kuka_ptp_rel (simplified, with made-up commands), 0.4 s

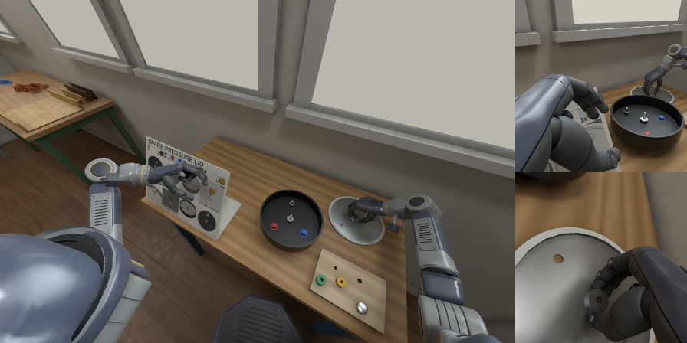R joints 49 42 -47 55 65 -74 -74, 543 -318 877, 0 0 -100, 57 82 0, 21, tips 15 31 123, 23 67 125, 6 67 124, -10 40 63, -21 39 57. L joints 86 35 -50 95 103 -100 -25, 377 275 1120, -10 -72 -68, -80 46 -38, 45, tips 15 -17 124, 24 -77 125, 6 -77 125, -10 -40 66, -22 -39 60. Torso joints 697. Base. Camera 110 18 1557, 65 15 -74, 23 -97 0

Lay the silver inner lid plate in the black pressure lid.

R: PTP_REL {A1 1.17, A2 -0.65, A3 0.10, A4 3.48, A5 -1.42, A6 -0.47, A7 4.04}
R: GRIP(6.0)
R: SET_thumb({thumb_x -0.2, thumb_y 1.4, thumb_z -1.2})
R: SET_index({index_x -0.2, index_y -2.0, index_z -1.1})
R: SET_middle({middle_x 0.2, middle_y -1.3, middle_z -0.7})
R: SET_ring({ring_x 0.1, ring_y 0.4, ring_z -4.5})
R: SET_little({little_x -0.3, little_y 1.0, little_z -3.0})
L: PTP_REL {A1 0.10, A2 -0.05, A3 0.01, A4 0.08, A5 0.02, A6 -0.07, A7 0.01}
L: GRIP(45.3)
